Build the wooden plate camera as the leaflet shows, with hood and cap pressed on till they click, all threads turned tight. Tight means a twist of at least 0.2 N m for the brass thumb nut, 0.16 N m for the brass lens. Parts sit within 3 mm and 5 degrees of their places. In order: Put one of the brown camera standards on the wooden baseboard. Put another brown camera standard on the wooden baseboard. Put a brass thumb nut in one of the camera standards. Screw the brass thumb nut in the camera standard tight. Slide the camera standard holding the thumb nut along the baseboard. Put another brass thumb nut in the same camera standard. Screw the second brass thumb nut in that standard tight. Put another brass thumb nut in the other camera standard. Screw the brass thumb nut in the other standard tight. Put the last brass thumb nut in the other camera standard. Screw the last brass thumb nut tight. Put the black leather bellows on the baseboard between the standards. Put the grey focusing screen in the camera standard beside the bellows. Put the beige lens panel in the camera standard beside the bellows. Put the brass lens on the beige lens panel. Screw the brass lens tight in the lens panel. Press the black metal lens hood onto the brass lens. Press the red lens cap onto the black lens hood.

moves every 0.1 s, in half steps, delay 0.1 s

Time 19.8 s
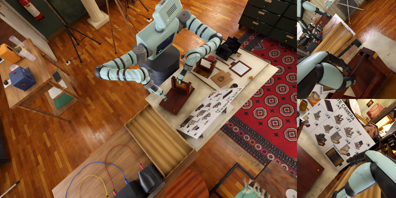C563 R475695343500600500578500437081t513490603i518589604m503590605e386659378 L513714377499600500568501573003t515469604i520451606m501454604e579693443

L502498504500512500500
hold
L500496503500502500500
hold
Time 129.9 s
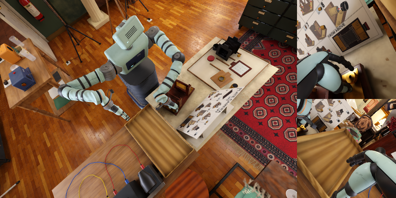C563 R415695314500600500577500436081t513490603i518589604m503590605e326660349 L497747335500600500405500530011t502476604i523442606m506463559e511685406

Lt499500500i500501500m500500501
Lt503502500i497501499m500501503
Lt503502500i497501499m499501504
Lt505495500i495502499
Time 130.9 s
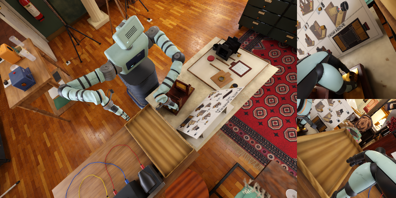C563 R415695314500600500577500436081t513490603i518589604m503590605e326660349 L497747335500600500405500530010t512475604i513441605m506464562e511685406

Li501509498
Lm500500497
Lm500500497
hold
Lm500500497
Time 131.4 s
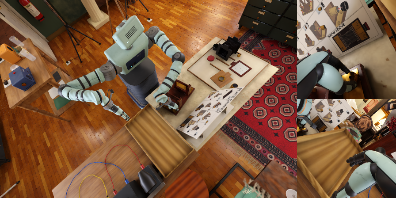C563 R415695314500600500577500436081t513490603i518589604m503590605e326660349 L497747335500600500405500530009t513475604i513443605m506464557e511685406

hold
hold
Lm500500498
hold
hold
Lm500499499
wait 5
L499496504
hold
hold
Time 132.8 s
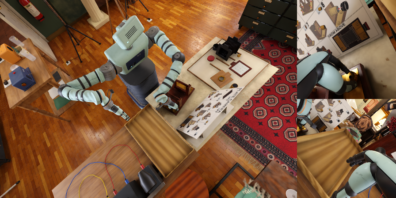C563 R415695314500600500577500436081t513490603i518589604m503590605e326660349 L497747335500600500405500530010t513475604i513442605m506463553e511685406

Lt501492498
Lt500501500i500499500m500500501
Lt500505500i500495500m500500502
Lm500500503
Lt501503500i499497500
Li499499500m500500502
hold
Lt501498500i500503500m500500502
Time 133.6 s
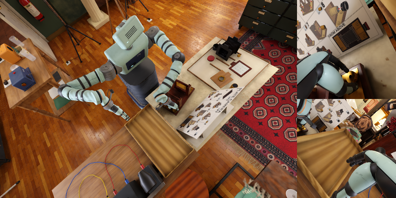C563 R415695314500600500577500436081t513490603i518589604m503590605e326660349 L497747335500600500405500531016t514479604i512438605m506463556e511685406

L500496503t501493499i501508499
Lt501488498i502512498
Lt498489498i502512498
hold
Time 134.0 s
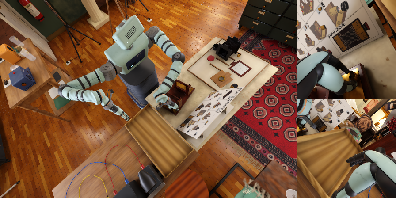C563 R415695314500600500577500436081t513490603i518589604m503590605e326660349 L497747335500600500405500530010t514475604i512442605m506463558e511685406

Lt497491498i502510498
Lt496490497i503510497
Lt496489497i505511497m500500501
Lt496488497i505512497
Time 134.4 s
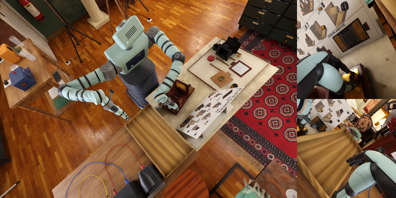C563 R415695314500600500577500436081t513490603i518589604m503590605e326660349 L497747335500600500405500530009t511474604i514443605m506463558e511685406

Lt496488498i504512497
Lt497487498i502513497
Li501513497
Lt496497500i503504500
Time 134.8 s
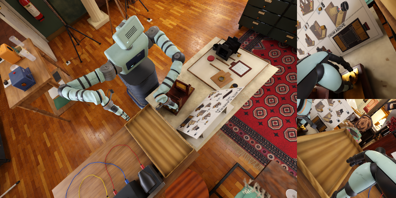C563 R415695314500600500577500436081t513490603i518589604m503590605e326660349 L497747335500600500405500530004t503471604i522445605m506463559e511685406

Lt496500500i504501500
Lt495502500i504499500
Lt498504500i502497499
Lt504507500i496494500
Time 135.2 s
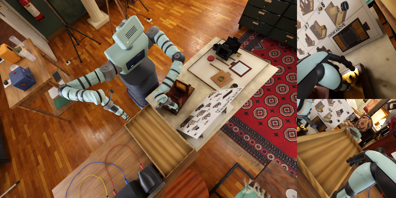C563 R415695314500600500577500436081t513490603i518589604m503590605e326660349 L497747335500600500405500530004t498471604i528446605m506463559e511685406

Lt511508500i489493500
Lt515506500i485494500
Lt512502500i489498500
Lt507496499i495504499
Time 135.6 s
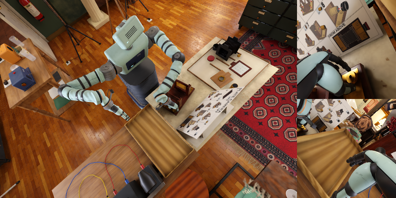C563 R415695314500600500577500436081t513490603i518589604m503590605e326660349 L497747335500600500405500530015t510478604i515438605m506463559e511685406

Lt502490498i499510498
Lt501488498i501513498
Lt498490498
Lt497491498i502510498
Lt496490498i503511498
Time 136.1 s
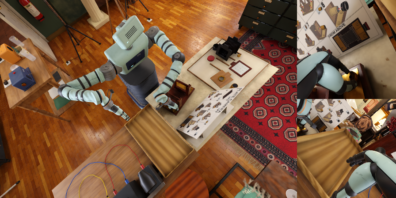C563 R415695314500600500577500436081t513490603i518589604m503590605e326660349 L497747335500600500405500530009t514475604i512442605m506463559e511685406

Lt496490497i504511497
Lt496489497i505511497
Lt496488498i505512497
Lt497487498i504512497
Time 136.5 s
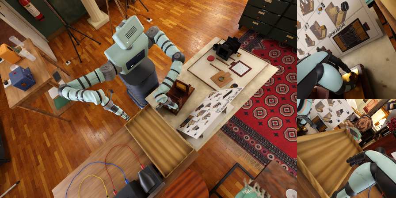C563 R415695314500600500577500436081t513490603i518589604m503590605e326660349 L497747335500600500405500530009t509474604i516443605m506463559e511685406

Lt499487498i502513497
hold
Lt496499500i502502500
Lt495502500i504499500
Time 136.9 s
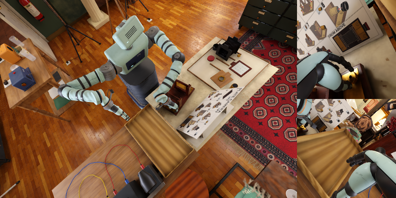C563 R415695314500600500577500436081t513490603i518589604m503590605e326660349 L497747335500600500405500530002t502469604i524447605m506463559e511685406

Lt495503500i503498500
Lt501506500i499496500
Lt509508500i492493500
Lt514507500i486493500
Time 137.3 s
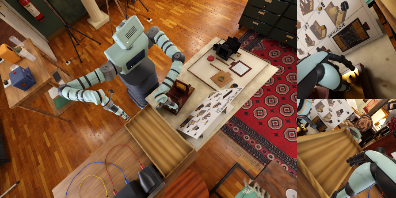C563 R415695314500600500577500436081t513490603i518589604m503590605e326660349 L497747335500600500405500530006t498472604i527445605m506463559e511685406

Lt514505500i487496500
Lt509499499i493502499
Lt504492499i498508499
Lt501488498i501512498
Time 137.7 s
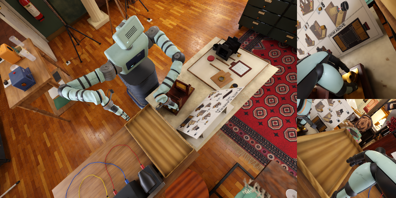C563 R415695314500600500577500436081t513490603i518589604m503590605e326660349 L497747335500600500405500530015t513479604i513439605m506463559e511685406

Lt498489498i501511498
hold
Lt497491498i502511498
Lt497490498i504511498
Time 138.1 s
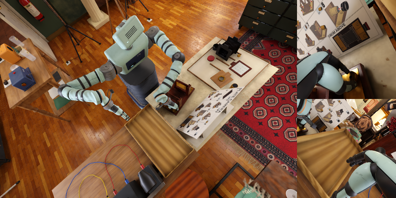C563 R415695314500600500577500436081t513490603i518589604m503590605e326660349 L497747335500600500405500530009t513475604i512442605m506463559e511685406

Lt496489497i505511497
Lt496488497i505512497
Lt497487498i504513497
Lt498487498i503513497
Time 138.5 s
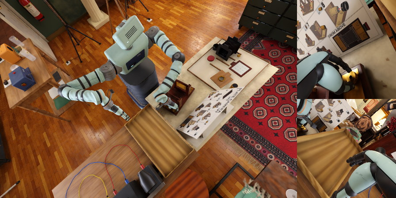C563 R415695314500600500577500436081t513490603i518589604m503590605e326660349 L497747335500600500405500530007t506473604i519443605m506463559e511685406

Lt500487498i501513497
Lt497498500i503503500
Lt496501500i504500500
Lt495503500i504499500
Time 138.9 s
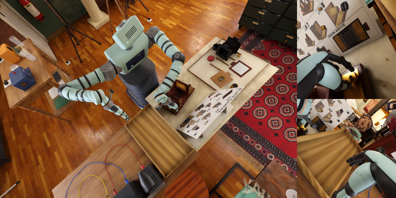C563 R415695314500600500577500436081t513490603i518589604m503590605e326660349 L497747335500600500405500530003t501470604i525446605m506463559e511685406

Lt498504500i500497499
Lt505507500i494494500
Lt513508500i488492500
Lt515506500i486494500
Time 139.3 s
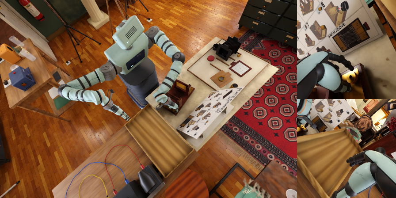C563 R415695314500600500577500436081t513490603i518589604m503590605e326660349 L497747335500600500405500530010t501475604i524442605m506463559e511685406

Lt511502500i490499500
Lt506495499i496506499
Lt502489498i500511498
Lt501488498i502512498
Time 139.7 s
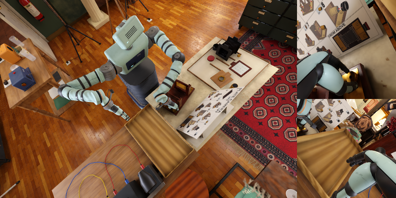C563 R415695314500600500577500436081t513490603i518589604m503590605e326660349 L497747335500600500405500530012t514476604i512441605m506463559e511685406

Lt498490498
Lt497491498i502511498
Lt497490497i503511497
Lt496489497i504511497
Lt496489497i505512497
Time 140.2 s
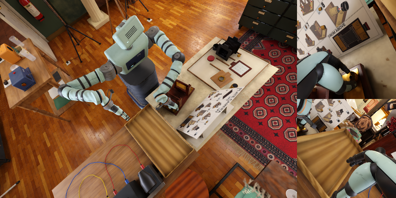C563 R415695314500600500577500436081t513490603i518589604m503590605e326660349 L497747335500600500405500530009t512475604i513442605m506463559e511685406

Lt496488498i504512497
Lt497487498i503513497
Lt499487498i501513497
Li500513497
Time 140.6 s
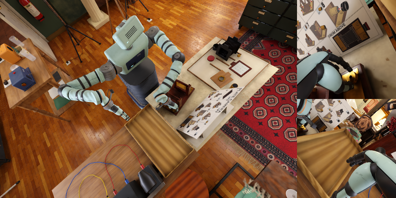C563 R415695314500600500577500436081t513490603i518589604m503590605e326660349 L497747335500600500405500530006t504472604i521444605m506463559e511685406

Lt496500500i503502500
Lt495503500i504499500
Li502497500
Lt502506500i497495499
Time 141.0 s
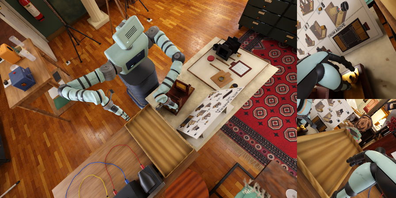C563 R415695314500600500577500436081t513490603i518589604m503590605e326660349 L497747335500600500405500530003t499470604i527446605m506463559e511685406

Lt510508500i491493499
Lt515507500i486494500
Lt513504500i488497500
Lt508498499i494503500
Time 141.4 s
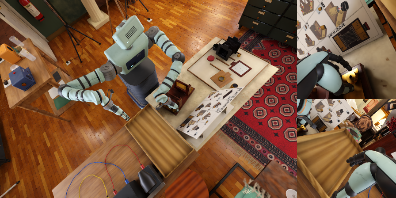C563 R415695314500600500577500436081t513490603i518589604m503590605e326660349 L497747335500600500405500530014t507477604i519439605m506463559e511685406

Lt503492499i499509499
Lt501488498i501512498
Lt498490498i501511498
hold
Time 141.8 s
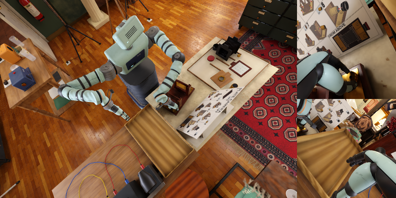C563 R415695314500600500577500436081t513490603i518589604m503590605e326660349 L497747335500600500405500530009t513474604i512442605m506463559e511685406

Lt497491498i503511498
Lt497490498i504511498
Lt496489498i505511497
Lt496488498i505512497
Lt496487498i504513497
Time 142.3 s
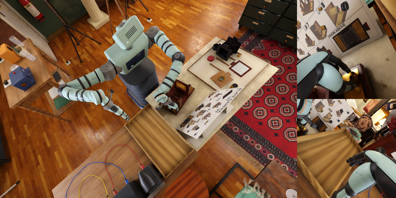C563 R415695314500600500577500436081t513490603i518589604m503590605e326660349 L497747335500600500405500530009t510474604i516442605m506463559e511685406

Li502513497
Lt499487498i500513497
Lt501491499i499509498
Lt499496500i501504499
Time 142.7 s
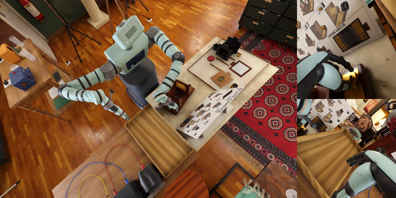C563 R415695314500600500577500436081t513490603i518589604m503590605e326660349 L497747335500600500405500530004t504471605i523446605m506463559e511685406

Lt495501499i503500499
Lt495503499i504498499
Lt499505499i499495500
Lt507508500i493493500
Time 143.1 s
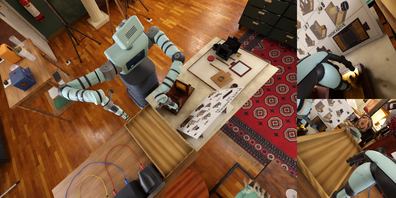C563 R415695314500600500577500436081t513490603i518589604m503590605e326660349 L497747335500600500405500530003t500470605i527446605m506463559e511685406

Lt512508500i487493500
Lt513506500i488496500
Lt499500500i500501500m500500501
Lt503503500i497501500m500501503
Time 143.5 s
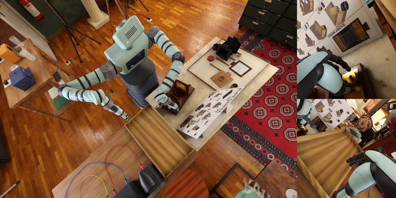C563 R415695314500600500577500436081t513490603i518589604m503590605e326660349 L497747335500600500405500530016t509479604i516438605m506463559e511685406

Lt503503500
L500494503t505505500i497498500
L500480503498496499500i498498500
L500468503498492499500
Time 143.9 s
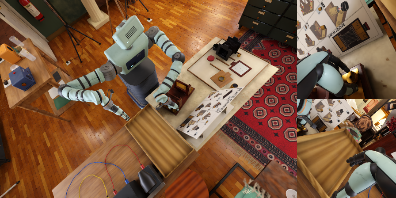C563 R415695314500600500577500436081t513490603i518589604m503590605e326660349 L497747335500600500405500530017t512481604i514439605m506464561e511685406

L502478501500488500500
L502494501500488500500
L502498501500492500500
hold
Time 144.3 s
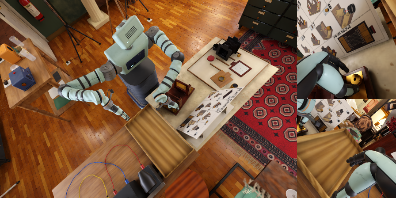C563 R415695314500600500577500436081t513490603i518589604m503590605e326660349 L497743335500600500403500523020t513484604i513437605m506464562e509682405

hold
hold
Lt500501500i500499501m500500501
Lt500507501i501492502m499499510
Lt500516501i504483501m498487530
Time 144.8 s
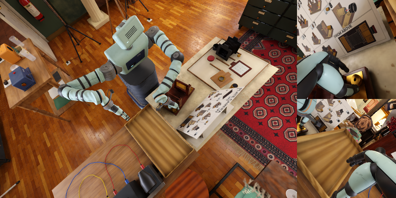C563 R415695314500600500577500436081t513490603i518589604m503590605e326660349 L497743334500600500402500522021t513484604i513436606m506464563e509682405

Lt500522500i505481500m499468540
Lt500520498i505484498m501451531
Li504489498m502459515
Lm501475502
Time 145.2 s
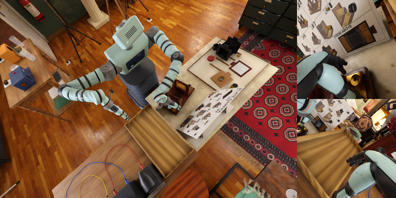C563 R415695314500600500577500436081t513490603i518589604m503590605e326660349 L497743334500600500402500522073t513507604i518415606m505427605e509682405

hold
Lm500496499
Lt500501500
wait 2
Lt500495501i500508501m500506500
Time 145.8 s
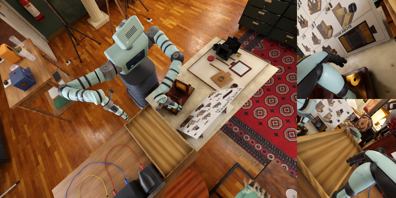C563 R415695314500600500577500436081t513490603i518589604m503590605e326660349 L497743334500600500402500522081t513511603i520411604m505410605e509682405

Lt500489501i500514501m500511500
Lt500487501i500514501m500512500
Li500511500m500512500
Lt500493499i500511500m500512500
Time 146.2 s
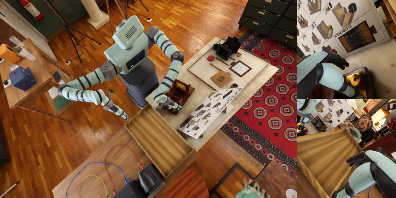C563 R415695314500600500577500436081t513490603i518589604m503590605e326660349 L497743334500600500402500522063t512499606i520425606m505422605e509682405

Lt500496499i500510500m500512500
Lt500491500i500505500m500505500
Lt500490500i500503500m500505500
Lt500499500m500501500
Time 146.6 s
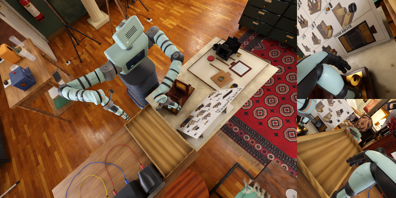C563 R415695314500600500577500436081t513490603i518589604m503590605e326660349 L497743334500600500402500522045t512491605i520435606m505433605e509682405

Lt501496499i500505499m500505499
Lt500497500i500501500m500502500
Li500502500m500502500
Lt500491499i500503500m500504500
Lt500499500i500499500m500499500
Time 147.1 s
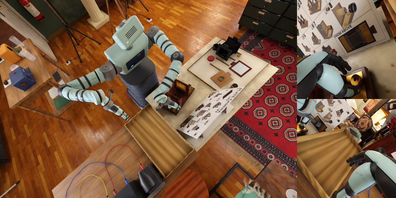C563 R415695314500600500577500436081t513490603i518589604m503590605e326660349 L497743334500600500402500522036t513486605i520438605m505437605e509682405

Lm500499500
hold
hold
hold
L499500504500492500500t500498500i500501500m500501500
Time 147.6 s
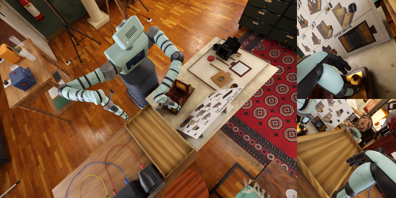C563 R415695314500600500577500436081t513490603i518589604m503590605e326660349 L497743334500600500402500522035t513484605i520437605m505437605e509682405

L499502504500484500500t500493499i500503500m500503500
L499502502499480502500t500498500i500501500m500501500
L500504503500480500500t500494499i500503500m500503500
L499516504500486500500t500502500i500501500m500501500
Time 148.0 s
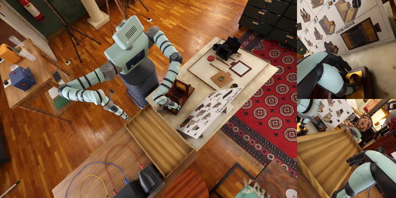C563 R415695314500600500577500436081t513490603i518589604m503590605e326660349 L497744334500600500400500510029t513481604i520439605m505439605e506683403

L499524504498492499500
L500516503
hold
hold
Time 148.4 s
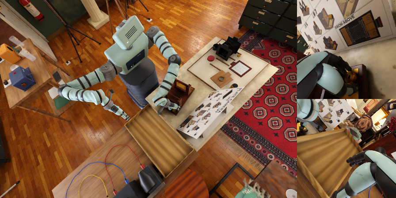C563 R415695314500600500577500436081t513490603i518589604m503590605e326660349 L497748334500600500400500504029t513482604i520440605m505440605e504685402

hold
Lt500495500i500505500m500505500
L499494504t500491500
L499494504502500501500t500496500i500505500m500505500
Lt500496500m500505500
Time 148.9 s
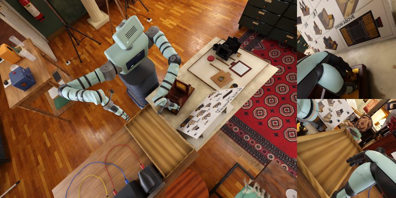C563 R415695314500600500577500436081t513490603i518589604m503590605e326660349 L497748335500600500400500505022t513478604i520443605m505443605e504685402

Lt500499500i500501500m500501500
Lt502484495i499509497m500507497
Lt503470487i498516494m499513493
hold
Li498516494m500513494
hold
Li497515495
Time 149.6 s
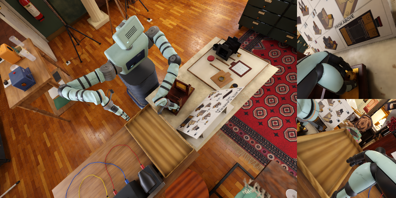C563 R415695314500600500577500436081t513490603i518589604m503590605e326660349 L497748335500600500400500505016t513474604i521445605m504446604e504685402

Lt503472487i497515495
Lt504470486i497517494m499514494
L500496503499502502500t503472487i497516494m499513494
L500496503499508502500t502476490i497514496m499511496
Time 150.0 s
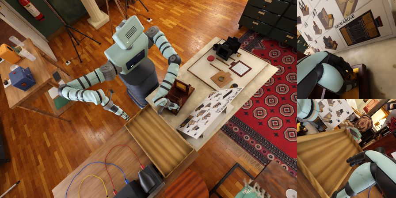C563 R415695314500600500577500436081t513490603i518589604m503590605e326660349 L497748335500600500400500505016t513474604i521445605m506446604e504685402

L500496503498514499500t503474489i497514495m499512495
L500496503498520499500t502479492i498512496m499510496
L500496503500526500500t502477491i498513496
L502496501500528500500t501475489i497514495m499511495
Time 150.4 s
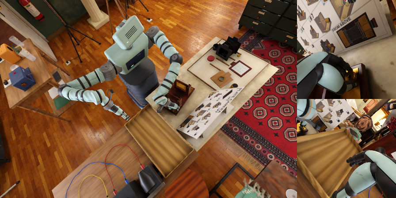C563 R415695314500600500577500436081t513490603i518589604m503590605e326660349 L497748335500600500401500517016t514475604i520445605m505447605e507685403

L500496500500528500500t501473488i497516495m500512495
L499496502500526500500
L500496503500526500500t501472488i498516494
L499496502500528500500t500473488
